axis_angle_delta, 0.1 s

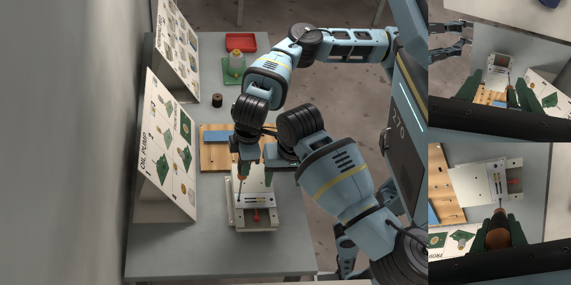R 523 26 230, 0 0 -100, -10 100 0, 29. L 453 164 347, 0 -9 -100, 100 0 0, 60. Base. Camera 667 791 1193, -5 -66 -75, -100 5 3

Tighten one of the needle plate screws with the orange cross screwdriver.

right position: 0.1 0.0 0.1; rotation: -0.01 0.01 1.00 28.6; gripper: 0.0
left position: 0.0 0.0 0.0
base: 0.0 0.0 0.0
